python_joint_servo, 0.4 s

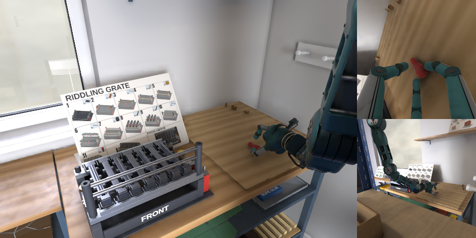R joints 36 2 54 118 -53 46, 493 -107 48, 74 11 -66, -65 -10 -75, 42, tips 0 -29 153, 25 15 153, -25 15 153. Torso joints 830. Base. Camera -205 324 562, 87 -15 -46, -18 -98 -1
arm.servo_j([0.624, 0.027, 0.946, 2.067, -0.922, 0.811])
arm.gripper.move(0.042)
arm.move_thumb(0.000, -0.029, 0.153)
arm.move_index(0.025, 0.015, 0.153)
arm.move_middle(-0.025, 0.015, 0.153)
torso.move(0.830)
base.move(0.000, 0.000, 0.000)

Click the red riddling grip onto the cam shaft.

arm.servo_j([0.605, 0.093, 0.787, 2.140, -0.956, 0.704])
arm.gripper.move(0.041)
arm.move_middle(-0.025, 0.014, 0.153)
